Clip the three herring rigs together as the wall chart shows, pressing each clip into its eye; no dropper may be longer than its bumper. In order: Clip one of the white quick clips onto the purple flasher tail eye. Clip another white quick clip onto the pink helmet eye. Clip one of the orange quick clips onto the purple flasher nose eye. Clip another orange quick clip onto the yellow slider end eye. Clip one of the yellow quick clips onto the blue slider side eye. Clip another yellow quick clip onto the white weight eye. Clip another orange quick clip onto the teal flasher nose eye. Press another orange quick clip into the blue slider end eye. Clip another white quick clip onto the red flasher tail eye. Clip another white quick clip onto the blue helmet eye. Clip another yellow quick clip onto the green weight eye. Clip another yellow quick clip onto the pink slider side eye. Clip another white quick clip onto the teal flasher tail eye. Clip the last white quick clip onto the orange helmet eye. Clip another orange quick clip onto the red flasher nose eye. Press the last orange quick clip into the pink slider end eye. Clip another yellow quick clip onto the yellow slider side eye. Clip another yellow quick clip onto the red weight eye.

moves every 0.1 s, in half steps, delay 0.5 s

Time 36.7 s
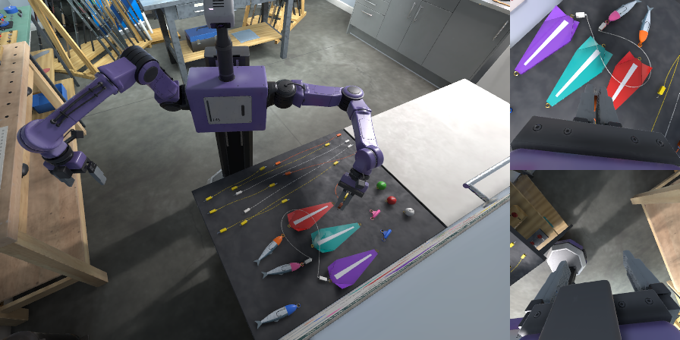C554 R362672358500600500400500495094e413606424 L588712351467581452417499556010e608667463

L579588442498460498500
L549586467498472496500
L524570485
L510544496
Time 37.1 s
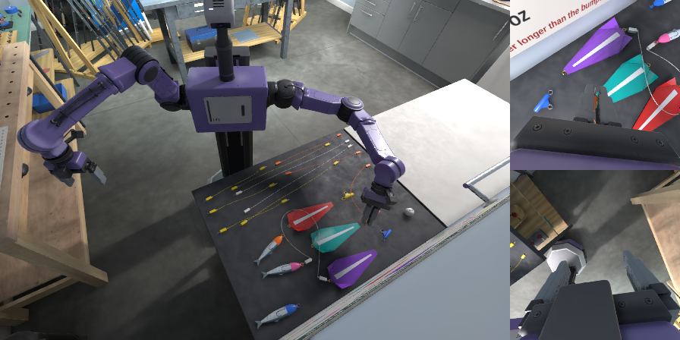C554 R362672358500600500400500495094e413606424 L609714336480581445406499533010e605671450

hold
hold
hold
hold
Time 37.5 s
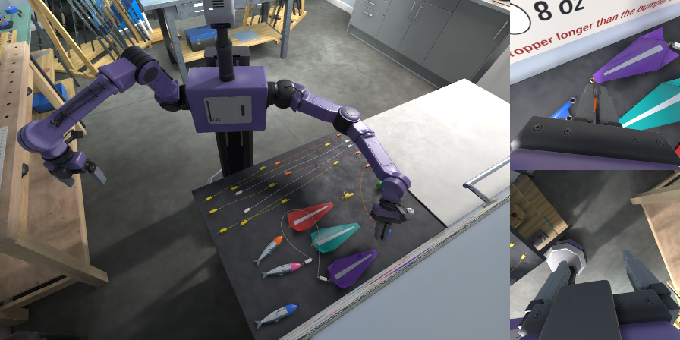C554 R362672358500600500400500495094e413606424 L622726327491581442401499514010e601676439

hold
L498502494
L498504488
L496504482
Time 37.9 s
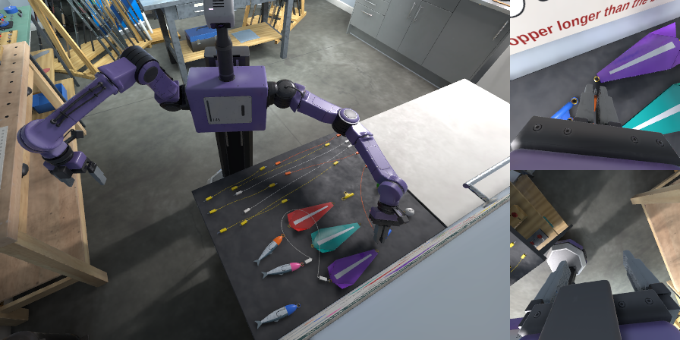C554 R362672358500600500400500495094e413606424 L623730326493581442401500512010e600678438

L497506480
L497506478
L497508478500498502500
L496512484
L498518490
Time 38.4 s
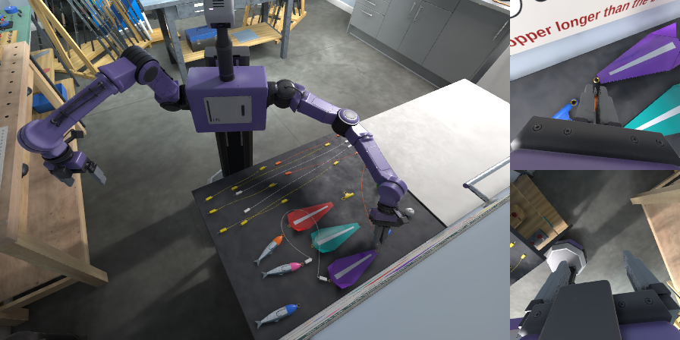C554 R362672358500600500400500495094e413606424 L622731325493581442401500512010e599678437

L500524494500500500500
L502526496
L502528498
L502536498
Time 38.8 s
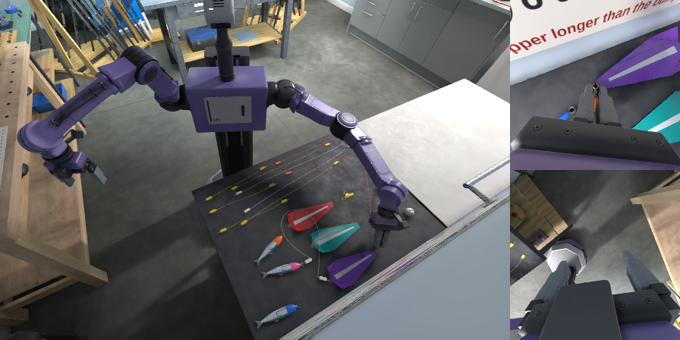C554 R362672358500600500400500495094e413606424 L622732322493581442401500512010e597679433

L502542496
L502548496
hold
L502548496
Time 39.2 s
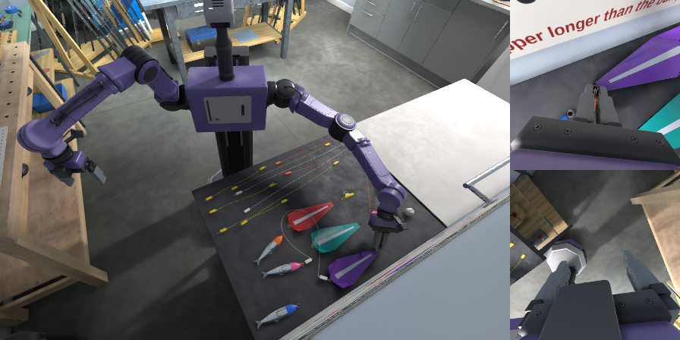C554 R362671358500600500400500495094e413606424 L622733321493580441401500512010e595680431

hold
hold
hold
L502518498
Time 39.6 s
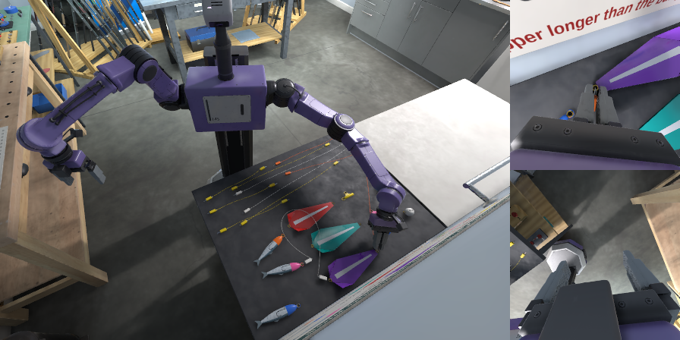C554 R361671359500600499400500495094e413606424 L622734321493580440401500512011e595680430

L502494500
L502492500
L500492500504500500510
L500492500500500500507
L498492502500500500500
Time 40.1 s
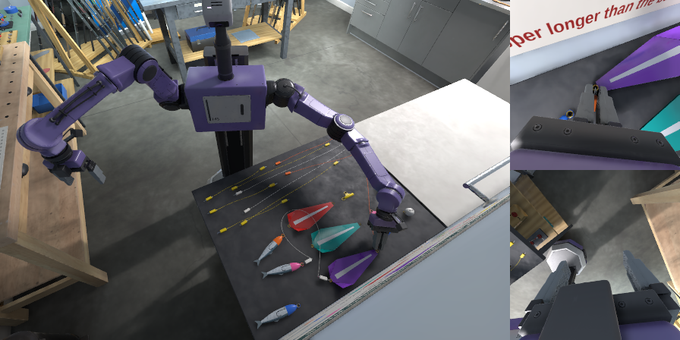C554 R361672359500600499400500495094e413606424 L622734321493579439401500512011e595681430

hold
L500494502500498500500
L504466510500488500500
L505434526502474500516
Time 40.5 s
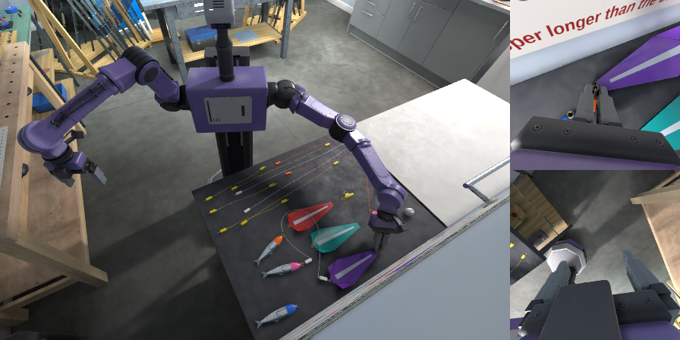C554 R362672357500600500400500495094e413606424 L622734321493581442401500512021e596679431

L510418564502452500500e552466593
L515424604502432500500
L523444639502416500500
L526464655502410500500
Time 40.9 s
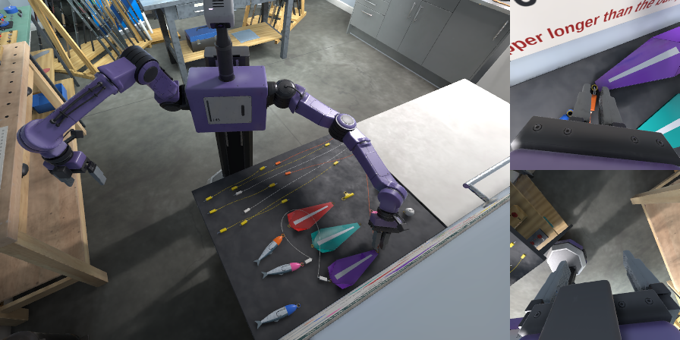C554 R362671358500600500400500495094e413606424 L622733321493581442401500512018e596679431

L526484663502408502500
L526494665504406502500
L526498667504406502500
L528500667504406502500
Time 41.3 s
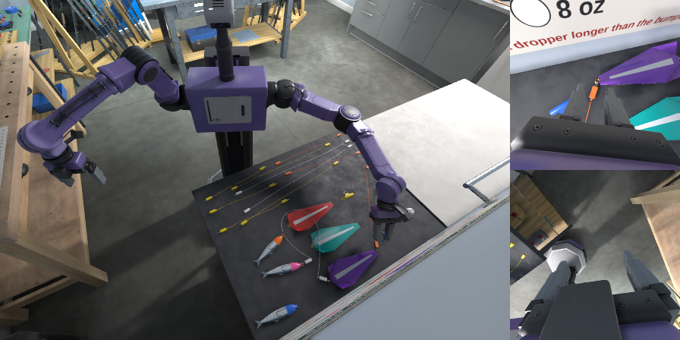C554 R362672358500600500400500495094e413606424 L623723329505582442400500491034e602674442

L530502667502406502500
L530502669502406504500
L530502669504406504500
L528502669504406504500e488474566
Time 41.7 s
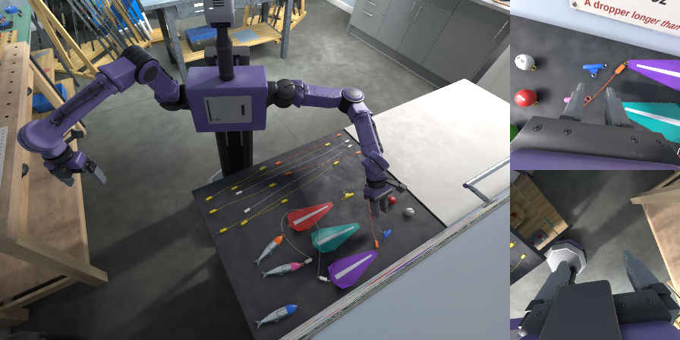C554 R362672358500600500400500495094e413606424 L627718353531582452416500446034e608668463

L528504667504404504500e486472562
L528508665502406504500e485472556
L524522651502412504500e485478548
L521536629502422502500e489488532
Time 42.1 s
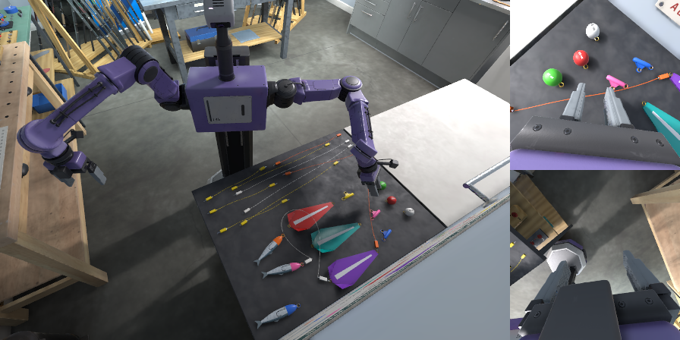C554 R362672358500600500400500495094e413606424 L631718378549583472452499412034e608663477

L514546588502440502500e496498514
L509544550502460502500e500500500
L503532522
hold
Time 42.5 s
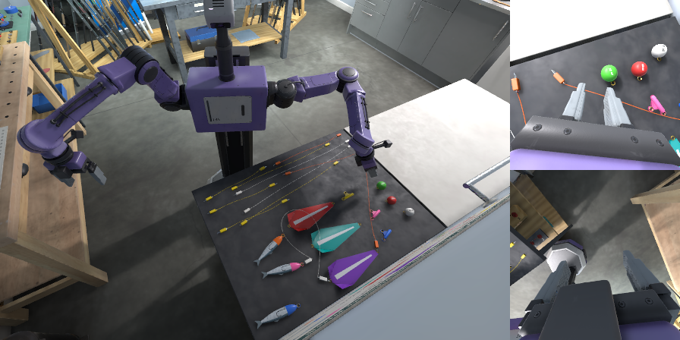C554 R362672358500600500400500495094e413606424 L636719404554584499500499400034e606659488

hold
hold
hold
hold
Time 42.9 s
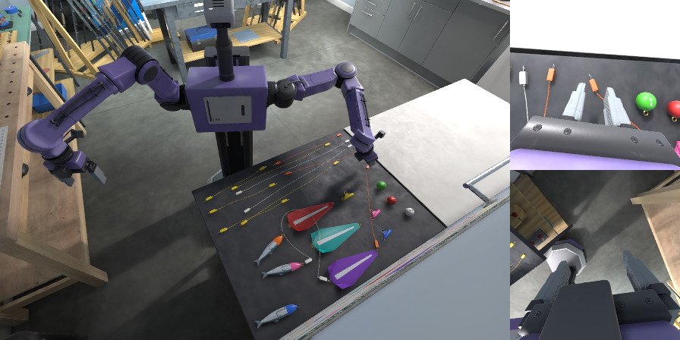C554 R362671358500600500400500495094e413606424 L638723420550585517533499406034e605658492

L512510506500474500489
L526518513502448500500
L536530519502426500500
L538536519502422500500
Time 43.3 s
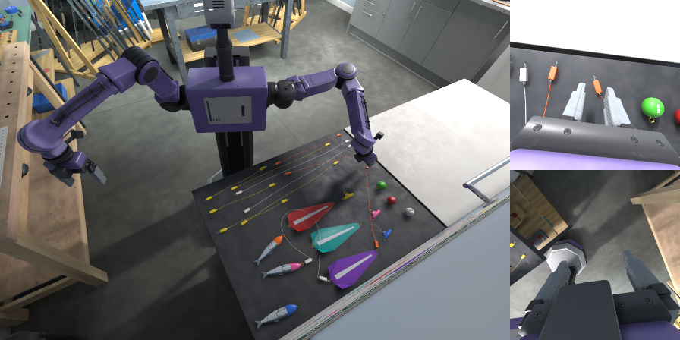C554 R362672358500600500400500495094e413606424 L638727421549585520539500408034e605658491

L528536515500440500500
L518530510500464500500
hold
L502510502500494500477
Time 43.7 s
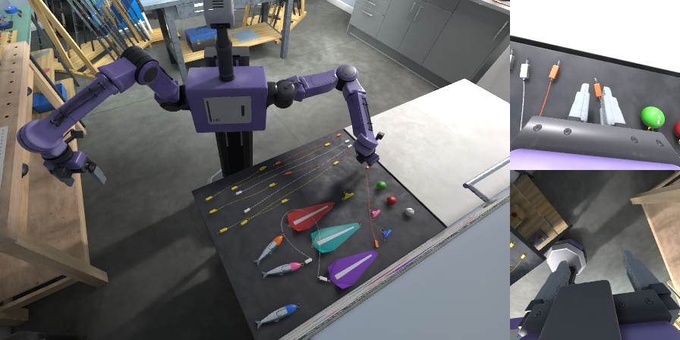C554 R362672358500600500400500495094e413606424 L641728423545585527552500415023e606659489

hold
L500502500
hold
L500498500
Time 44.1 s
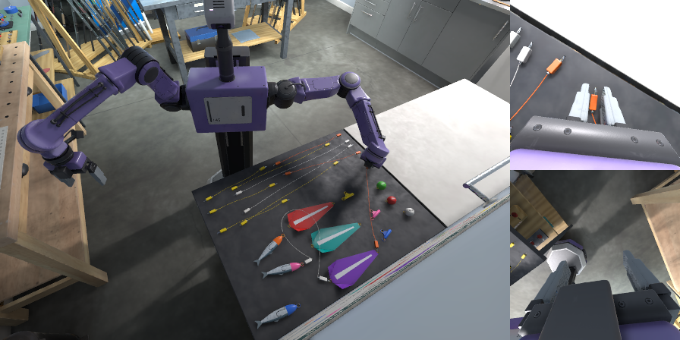C554 R362672358500600500400500495094e413606424 L645734425534585540576500435023e608662481

L500484500
L498464498
L486434484
L469410465500498498500
L444408437
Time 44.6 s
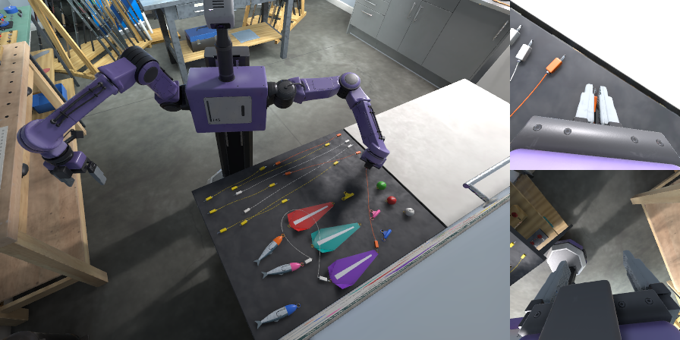C554 R362672358500600500400500495094e413606424 L645734425534585541577500436011e608663480

L422422412502496500500
L407448394502494500500
L399468387
L407484398500494500500
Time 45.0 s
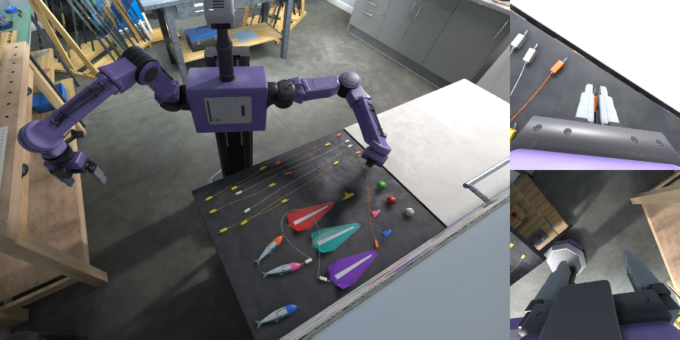C554 R362671358500600500400500495094e413606424 L644728424534585540577500436011e608662481

L420494414
L434498428
L440498432500498502500
L430500418500496502500
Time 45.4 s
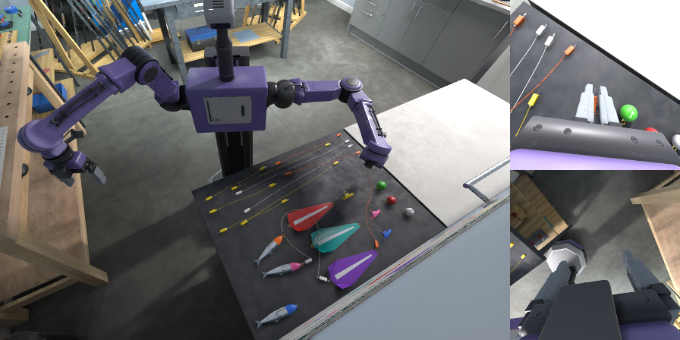C554 R362672358500600500400500495094e413606424 L633716411533585542578500437011e608664474

L414506402e471482393
L403518390500496500500e459486381
L401534389498496498500e449494381
L418558408498496498500e450508403
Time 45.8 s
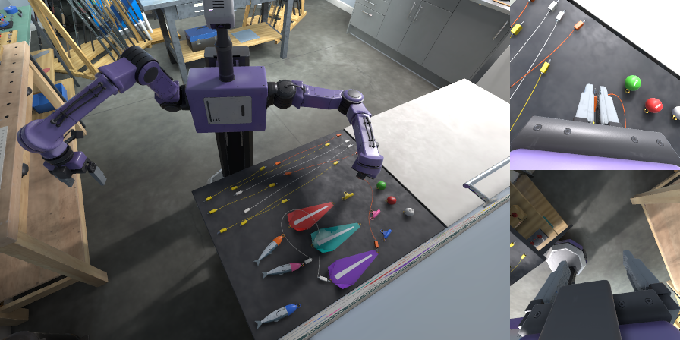C554 R362672358500600500400500495094e413606424 L621715397532585543579500439011e608669459

L438576432498496500500e456522423
L463576459e471526457
L483562480
L494540494
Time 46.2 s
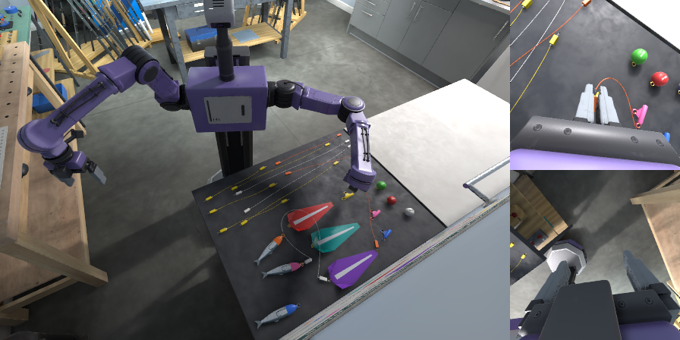C554 R362671358500600500400500495094e413606424 L608717382531584544581501441011e604667444

L498520500498500500500
hold
hold
L500502500
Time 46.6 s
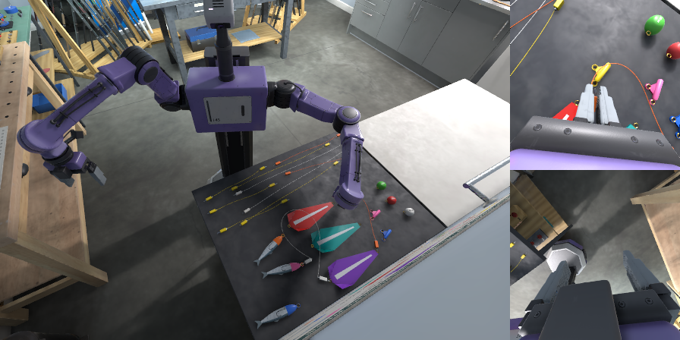C554 R362672358500600500400500495094e413606424 L599727372531584544582501442011e596669430

hold
hold
L504502506
L510504512
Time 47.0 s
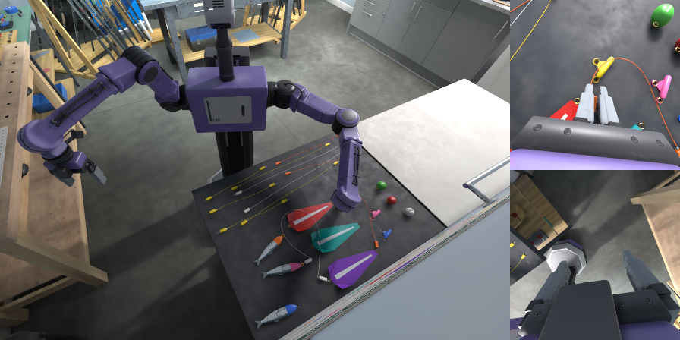C554 R362672358500600500400500495094e413606424 L598730371530585544582500443011e596671429

L513506520
L515508522
L514514518
L510520514
L506526506
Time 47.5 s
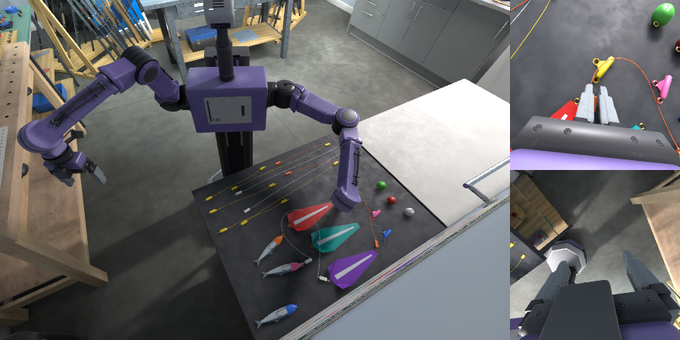C554 R362672358500600500400500495094e413606424 L598731372531585544582500443011e596671429

L504528502
L502526500
L502534500
L504540498
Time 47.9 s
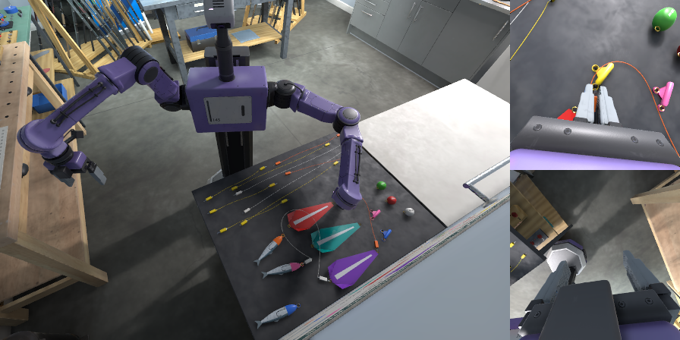C554 R362672358500600500400500495094e413606424 L601732375530585543582500442011e597671432

L504546498
L504544498
L504540500
hold
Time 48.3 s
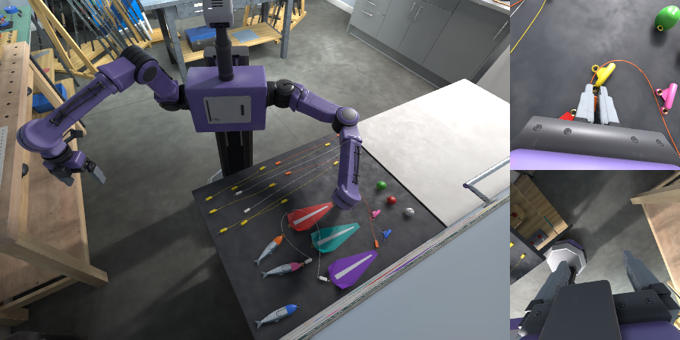C554 R361672358500600500400500495094e413606424 L601734375531585543582499443011e597673432

hold
hold
L504512502
L504492502
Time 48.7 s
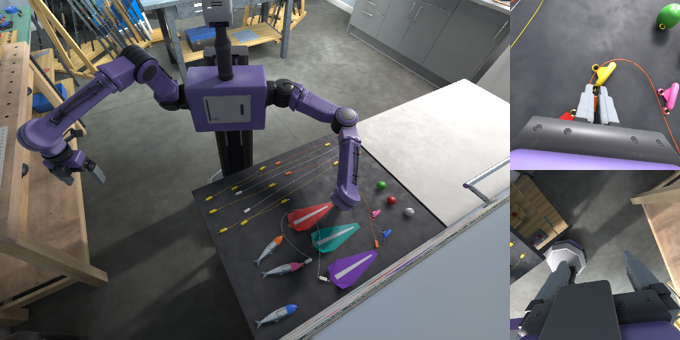C554 R361672359500600499400500495094e413606424 L601735375531585543582499443011e597673432

L502488502
L502488502500500502510
L500490502500500500507
hold
R500500500 L500498502
L500494500500502500500
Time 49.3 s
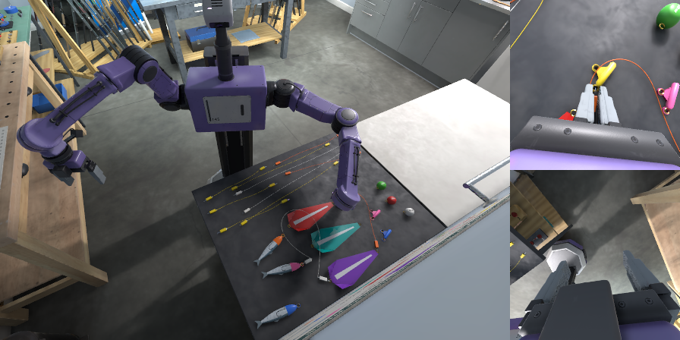C554 R362672358500600500400500495094e413606424 L601735375531585543582499443011e597673432

L490466498498516500500
R500500502 L472432493498538502516
L432416484496570504500
L395422473496598504500
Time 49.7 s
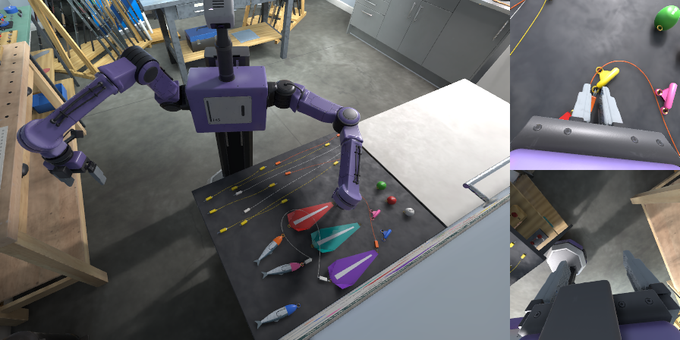C554 R362671358500600500400500495094e413606424 L601734375531585544582500442018e598672433

L361444466498616506500
L345466460498624506500
L337484458500628506500e485502472
L335494458500628508500
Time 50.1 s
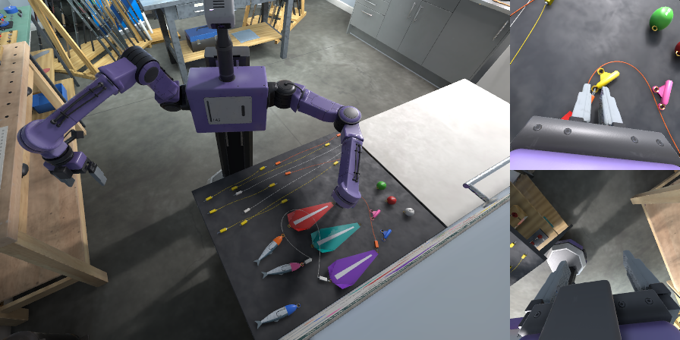C554 R363671357500600500400500495094e413606424 L600730375533585541578500437029e599670434

R500500500 L335498460502630508500
L333500460502630508500
L333500458504630508500
L331500458504630508500
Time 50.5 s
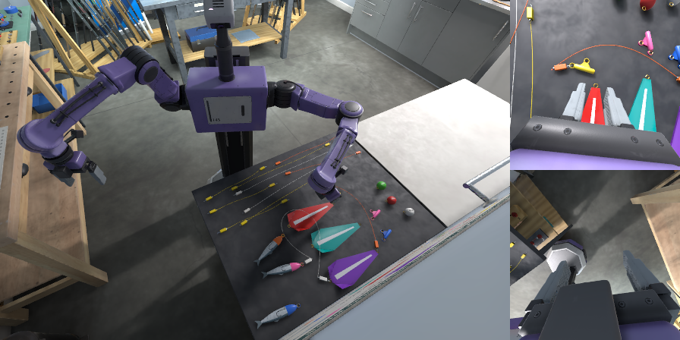C554 R362671358500600500400500495094e413606424 L582719370547587516532500405034e598665433

L331500456506630508500
L331502458506630506500
L333500458506630506500e459520457
L333500458506630504500e451522453
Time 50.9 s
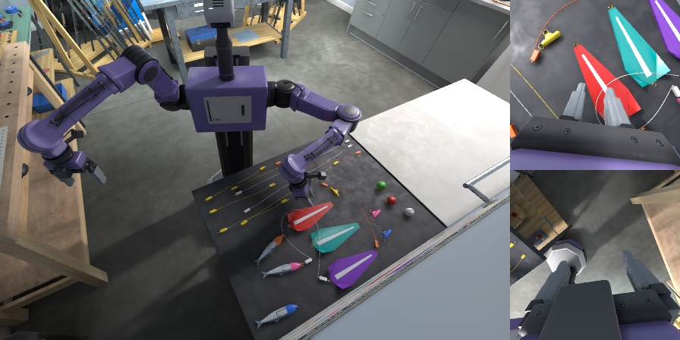C554 R362671358500600500400500495094e413606424 L556718363544588484464501407034e595666428

L333500456508630504500e439520446
L333500456508630502500e427516442
L333504456506630500500
L335510456506628500500
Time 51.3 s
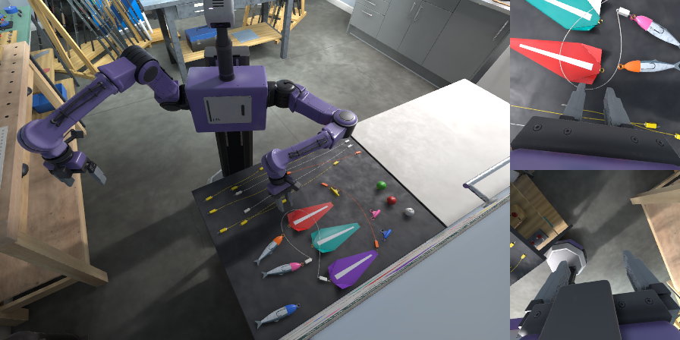C554 R362671358500600500400500495094e413606424 L530718357522591463412501452034e590667421

L351524460504620500500
L375540467504608500500
L415548476502580500500
L452546485500554500500
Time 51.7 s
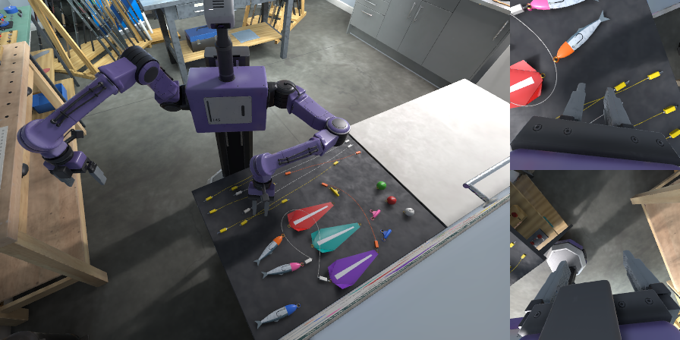C554 R362671358500600500400500495094e413606424 L505718350494593463402501520034e581670413

L480532493
L494518498500512502500
hold
hold
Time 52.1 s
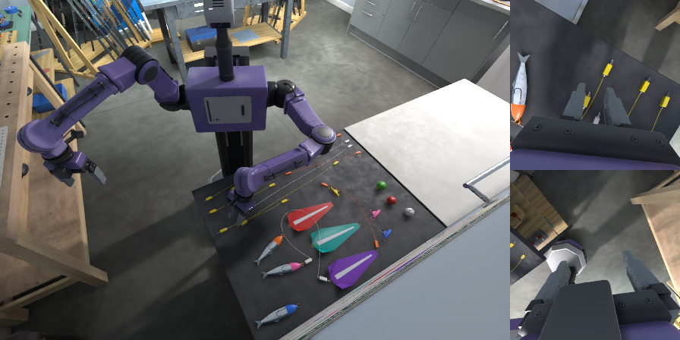C554 R362672358500600500400500495094e413606424 L481721344475594477435501576034e565671404

L500502498
hold
L498502498500500500489
L484508494
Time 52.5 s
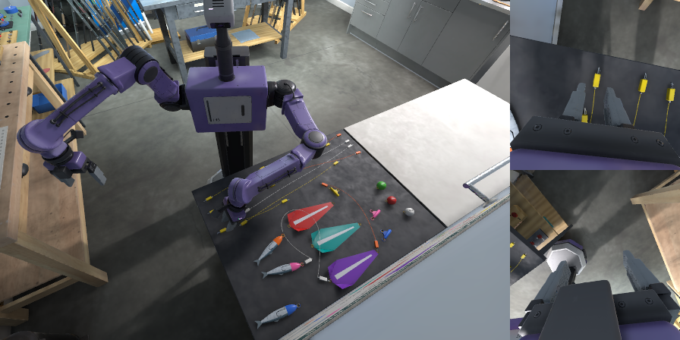C554 R362671358500600500400500495094e413606424 L475727342470594484454500589034e558673402

L466516485
L454528481
L453534479
L464536485
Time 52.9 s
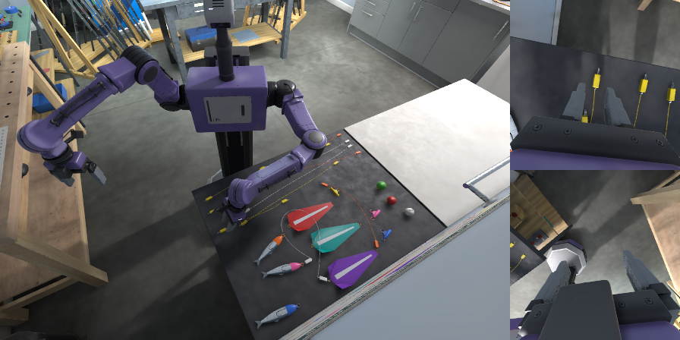C554 R362672358500600500400500495094e413606424 L475727342470594484454500589034e558674402

L480530491
L492520496
L498510500
hold
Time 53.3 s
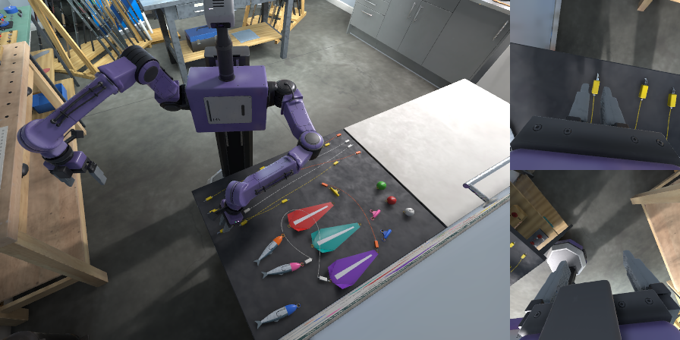C554 R362671358500600500400500495094e413606424 L471729340470594485455500589023e554674400

hold
L500500500
L500500500500500500477
hold
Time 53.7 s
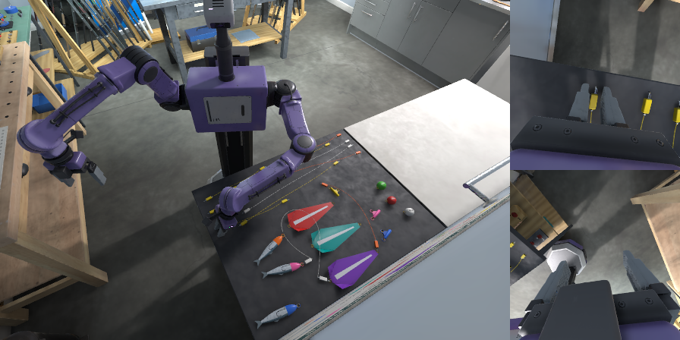C554 R362672358500600500400500495094e413606424 L467734339470594485455500589023e549677399

R500500500
hold
L500496500
L500484500
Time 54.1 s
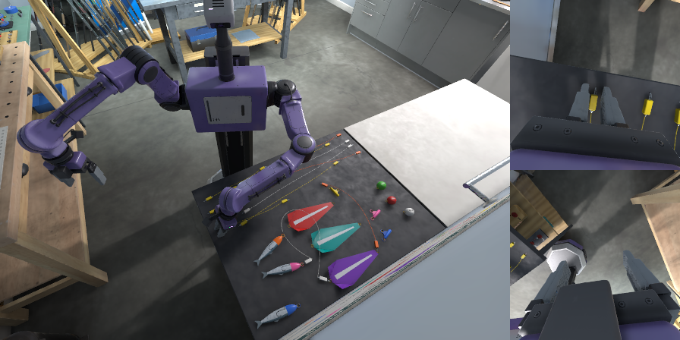C554 R362672358500600500400500495094e413606424 L466735339470594484455500589023e549677399

L504464502500498500500
L520436511500490500500
L539416523500482500500e552466507
L571416540500474500500
L599430559500468500500
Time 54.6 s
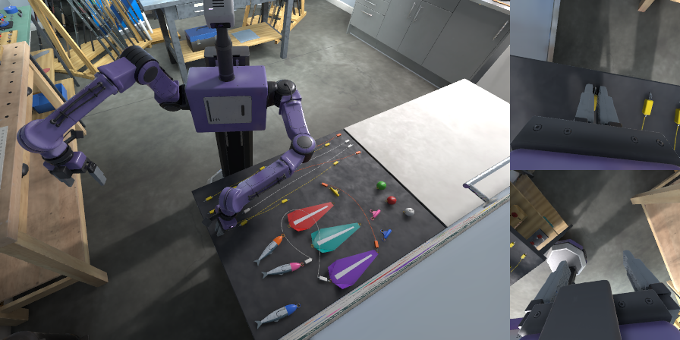C554 R362672358500600500400500495094e413606424 L466735339470594485455500589011e548677399

L618452569502466500500
L628470575502464500500
L632486577502464498500
L634494577502464498500
